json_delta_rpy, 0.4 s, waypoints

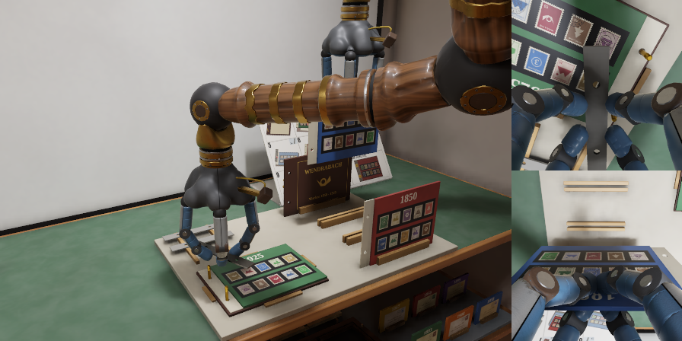R 644 -193 311, 1 0 -100, 71 71 0, 4, tips 0 -11 177, 11 -1 177, -1 12 177, -12 1 178. L 566 179 76, 0 0 -100, -93 37 0, 31, tips 0 25 178, 25 -1 178, 1 -25 178, -25 1 177. Base. Camera -116 474 506, 82 -45 -34, -49 -87 -2

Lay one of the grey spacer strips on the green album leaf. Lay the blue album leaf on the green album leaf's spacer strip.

{"right": {"position": {"x": 0.4, "y": 0.5, "z": 5.2}, "rotation": {"roll": 0.0, "pitch": 0.2, "yaw": 0.0}, "grip": 0.00, "thumb": {"thumb_x": -1.0, "thumb_y": 28.0, "thumb_z": -20.0}, "index": {"index_x": -37.0, "index_y": 4.0, "index_z": -30.0}, "middle": {"middle_x": 4.0, "middle_y": -39.0, "middle_z": -32.0}, "ring": {"ring_x": 40.0, "ring_y": -6.0, "ring_z": -33.0}}, "left": {"position": {"x": -33.1, "y": 7.2, "z": -4.6}, "rotation": {"roll": 0.0, "pitch": 0.2, "yaw": -23.0}, "grip": 0.08, "thumb": {"thumb_x": 0.0, "thumb_y": -6.5, "thumb_z": -3.1}, "index": {"index_x": -10.8, "index_y": 4.8, "index_z": -5.1}, "middle": {"middle_x": -3.8, "middle_y": 10.0, "middle_z": -5.0}, "ring": {"ring_x": 9.2, "ring_y": -4.7, "ring_z": -4.2}}, "base": {"forward": 0.0, "left": -0.2, "turn_left": 0.0}}
